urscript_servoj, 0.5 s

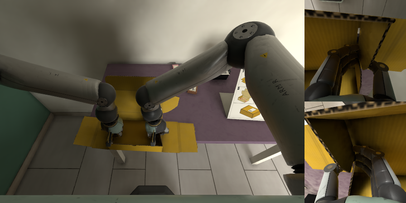R joints 99 1 -125 105 -64 -2 104, 422 -30 19, 6 -15 -99, 6 99 -14, 0, tips 0 -7 140, 23 3 143, 0 6 144, -23 4 144. L joints 95 32 -123 120 -68 -20 83, 432 189 24, 15 12 -98, 4 99 13, 0, tips 0 14 143, 23 1 143, 0 0 145, -23 0 145. Torso joints 720. Base. Head 0 52. Camera 130 1 660, 61 0 -79, 0 -100 0
servoj([1.7203, 0.0155, -2.1735, 1.8288, -1.1099, -0.0273, 1.8237]) # right
rq_move(255) # right
set_thumb([0.000, -0.007, 0.140]) # right
set_index([0.023, 0.003, 0.143]) # right
set_middle([0.000, 0.006, 0.144]) # right
set_ring([-0.023, 0.004, 0.144]) # right
servoj([1.6658, 0.5586, -2.1428, 2.1030, -1.1855, -0.3474, 1.4533]) # left
rq_move(255) # left
set_thumb([0.000, 0.014, 0.143]) # left
set_index([0.023, 0.001, 0.143]) # left
set_middle([0.000, 0.000, 0.145]) # left
set_ring([-0.023, 0.000, 0.145]) # left
set_torso([0.720])
set_base([0.000, 0.000, 0.0000])
set_head([0.0001, 0.9086])

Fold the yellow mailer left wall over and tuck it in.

servoj([1.7112, 0.0060, -2.1857, 1.8435, -1.1085, -0.0772, 1.8441]) # right
set_thumb([0.000, 0.007, 0.133]) # right
set_index([0.023, -0.007, 0.140]) # right
set_middle([0.000, -0.004, 0.140]) # right
set_ring([-0.023, -0.005, 0.141]) # right
servoj([1.6632, 0.5576, -2.1448, 2.0994, -1.1856, -0.3497, 1.4545]) # left
set_thumb([0.000, 0.008, 0.140]) # left
set_index([0.023, 0.003, 0.142]) # left
set_middle([0.000, 0.004, 0.143]) # left
set_ring([-0.023, 0.004, 0.143]) # left
set_base([0.000, 0.000, -0.0004])
